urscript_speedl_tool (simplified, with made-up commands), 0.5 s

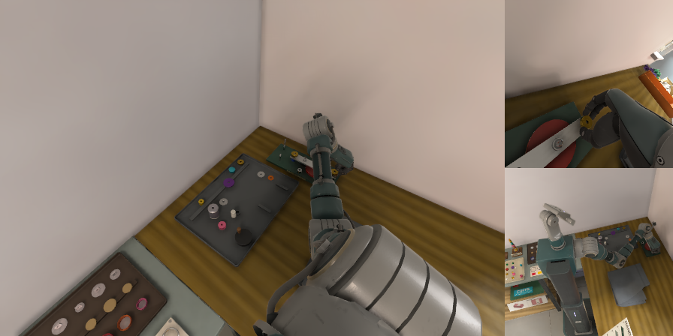R 299 625 545, -1 100 1, 100 1 -7, 21, tips 15 29 124, 24 65 125, 6 66 125, -10 42 56, -22 42 51. Base. Head -46 48. Camera 683, 0 75 67, 100 0 0

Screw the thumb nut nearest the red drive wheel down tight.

speedl(in_tool([0.000, -0.001, -0.002, 0.00, -0.01, -1.15]), a=5)
rq_move(174)
set_thumb([0.000, -0.009, 0.000])
set_index([0.001, 0.010, 0.000])
set_middle([0.000, 0.013, 0.002])
set_ring([0.000, 0.000, 0.000])
set_little([0.000, 0.000, 0.000])
set_base([0.000, 0.000, 0.000])
set_head([0.00, 0.00])
